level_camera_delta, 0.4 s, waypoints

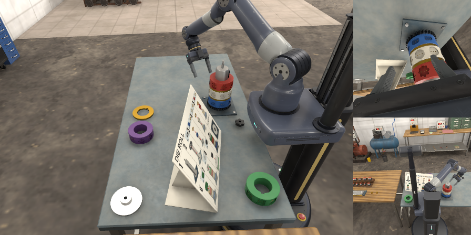R 117 647 1116, 29 77 -57, 89 1 46, 83. Base. Camera 815, -2 65 76, 100 4 0

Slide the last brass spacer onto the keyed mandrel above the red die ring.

R392528458521455517447 B500500500
